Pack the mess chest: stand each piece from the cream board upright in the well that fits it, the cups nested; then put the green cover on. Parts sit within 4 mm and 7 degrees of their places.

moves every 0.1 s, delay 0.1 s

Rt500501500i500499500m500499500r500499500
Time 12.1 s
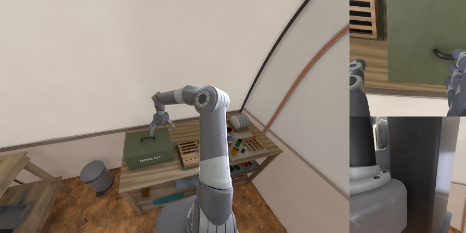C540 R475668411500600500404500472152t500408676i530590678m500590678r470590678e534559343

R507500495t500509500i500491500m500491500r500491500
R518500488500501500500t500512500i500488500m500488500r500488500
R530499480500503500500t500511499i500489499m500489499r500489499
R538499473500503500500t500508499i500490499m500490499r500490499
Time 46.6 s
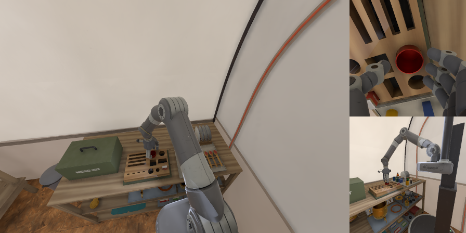C540 R454712389502600501517499598066t500455676i530543678m500544678r470543678e499568344

R548482482499498500500t500505500i500497500m500497500r500497500
R551491481499498500500t500499500i500499500m500498500r500499500e533478489
R552496480499498500500
R552498479i500501500r500501500
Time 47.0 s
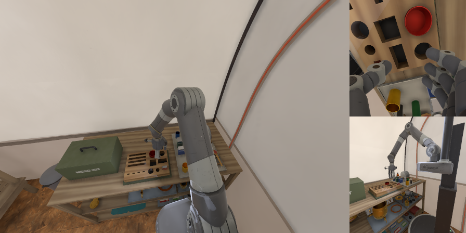C540 R474703382501600501515499599060t500458676i530541678m500542678r470541678e513555337

R551499480499499500500
R551501480499498500500
R552504480499498501500
R551507480499498501500
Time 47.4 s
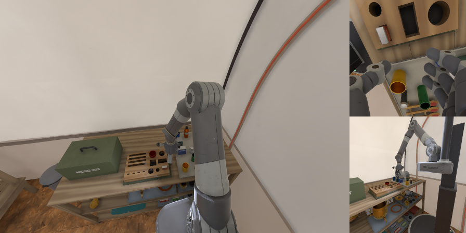C540 R496703373501600501512499599062t500457676i530541678m500541678r470541678e525548332

R550511481500498500500
R541515484
R526518490
R513516495
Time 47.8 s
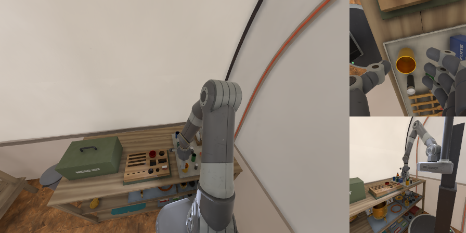C540 R517707365500600501509499600062t500457676i530541678m500541678r470541678e535547331

hold
R500501500
R500499500500499500500
hold
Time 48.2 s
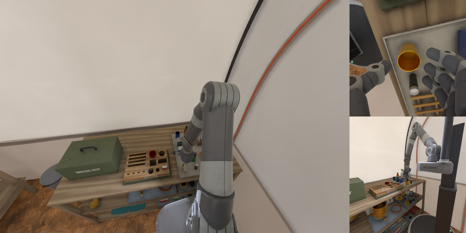C540 R521711364500600500510500600062t500457676i530541678m500541678r470541678e535549334

hold
R500508501
R500516502
R500517502
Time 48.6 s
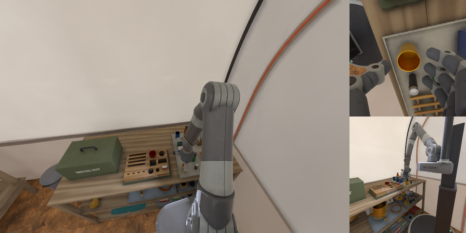C540 R521713364500600500509500600062t500457676i530541678m500541678r470541678e535550335

R500514500t500504501i500495500m500496500r500495500
R500509499t500512501i500488500m500488500r500488500
R500504500t500501500i500499500m500499500r500499500
Rt500505499i500497499m500497499r500497499
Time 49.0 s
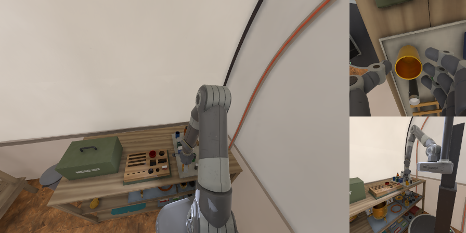C540 R521719364500600500509500600054t500460676i530537678m500537678r470537678e533555340

R500500500t500506498i500498499m500497499r500498499
Rt500511498i500493499m500493499r500493499
hold
R500500500m500493499
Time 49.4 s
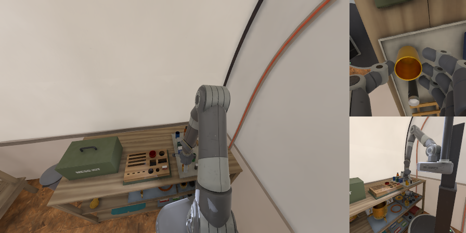C540 R520719364500600500509500600047t500465675i530533678m500536678r470533678e532555340

Ri500497500m500491499r500497500
R500498500t500507499m500490499
R499487500
R497473501499500500500i500498500m500489498r500498500
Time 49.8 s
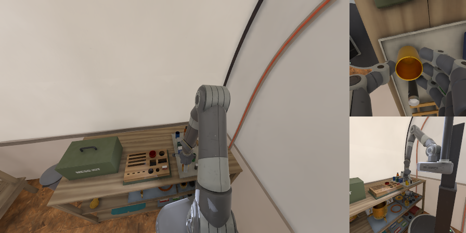C540 R520719364500600500509500600047t500467675i530528677m500536679r470528677e532555339

R491460504499500499500e511476472
R482455507e504475469
R470459511500500498500t500508499m500488498e493481476
R461467514500500497500
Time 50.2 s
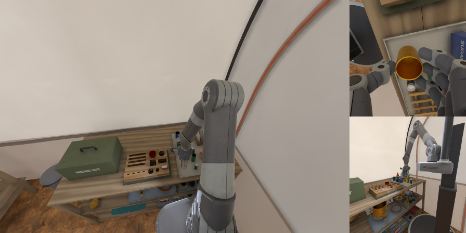C540 R516703366501600500509500600046t500467676i530527677m500536679r470527677e535545328

R455477518499500497500
R451485519499500497500t500506498m500490498
R449492519499500497500t500505499i500501500r500501500
R449496519500500497500t500504499m500491498
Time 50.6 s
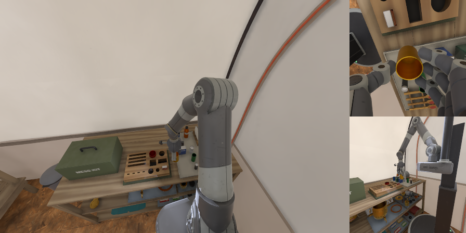C540 R498692373505600499509500600046t500467676i530527677m500537679r470527677e526543326

R449499520500500497500
R449501520500500497500t500504499i500501500r500501500
R449503519500500497500
R450505519m500489498
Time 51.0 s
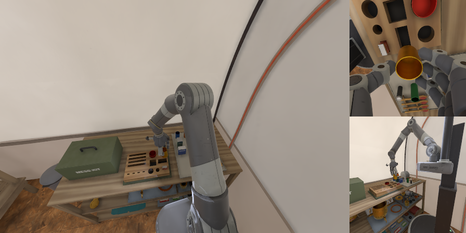C540 R475692381511599498509501600047t500467676i530527677m500536679r470527677e513550333

R451509518501500498500t500506499i500499500r500499500e470528517
R455513517501500497500
R468516512t500507498
R482516507
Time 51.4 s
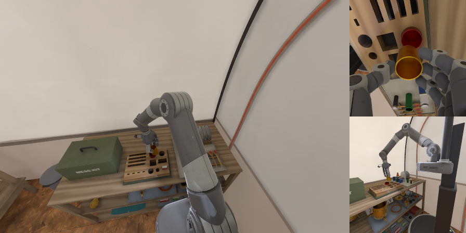C540 R454696389515599498509500600046t500466676i530527677m500536679r470527677e499563340

R494510503t500506498m500491498
R499504501
R500501500500500500500
Rm500489498
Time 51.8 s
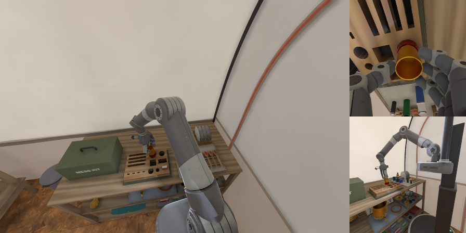C540 R449700391515599499509500600046t500466676i530527677m500536679r470527677e495568342

hold
Rt500507499
hold
R501499499502500499500
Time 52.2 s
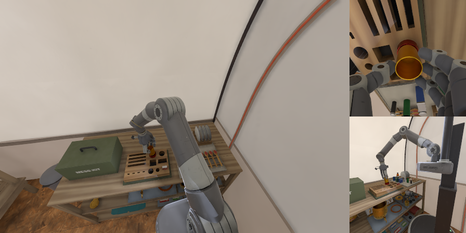C540 R449701391516599498509500600046t500466676i530527677m500536679r470527677e495568342

R501500498503499497500
R500502498
R500505500501500499500t500506499m500490498
R501506501m500491498
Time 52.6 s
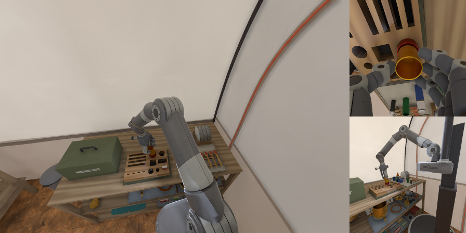C540 R449701391518598501508497600046t500466676i530527677m500536679r470527677e493568341

R500505500t500505499i500501500r500501500
R499505500
R501505500500500503500
R504505500500500505500m500490498
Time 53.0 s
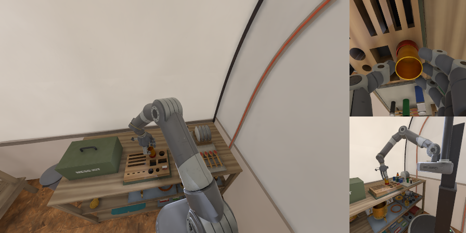C540 R449703391518598502509497600047t500466676i530527677m500536679r470527677e492569342

R506503499501500506500
R504503499501500507500
R504504499501500507500
R504505499500500505500
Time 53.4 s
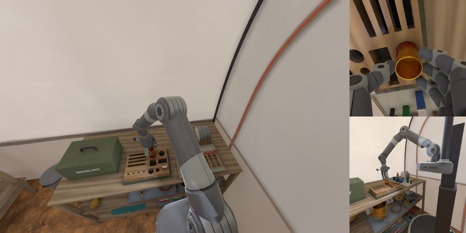C540 R450705391510599502509497600046t500466676i530528677m500536679r470528677e497567343

R502505500500500503500
R501505500500500502500
R501505499
R501505499500500501500
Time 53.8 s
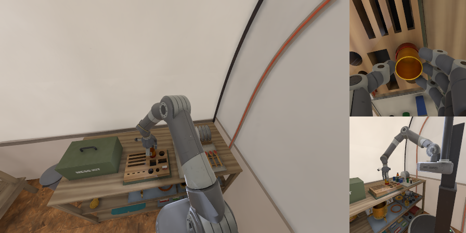C540 R451708390504600503509497600046t500466676i530528677m500536679r470528677e500567344

R500505500
R500505500500500501500
R500505500
R501505500
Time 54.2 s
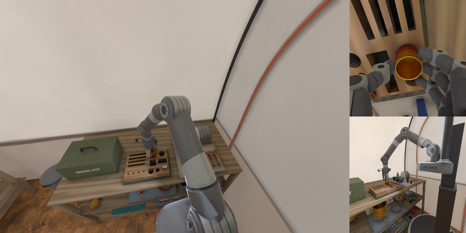C540 R451710390503600503509497600046t500466676i530528677m500536679r470528677e500568345

R500505501
R500506500
R500506500
R501505500
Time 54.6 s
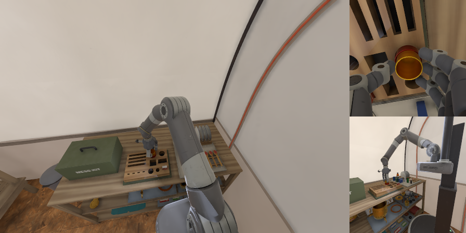C540 R451713390503600503509497600046t500466676i530528677m500536679r470528677e500570346

R500505500
R500505500
R500503500
hold
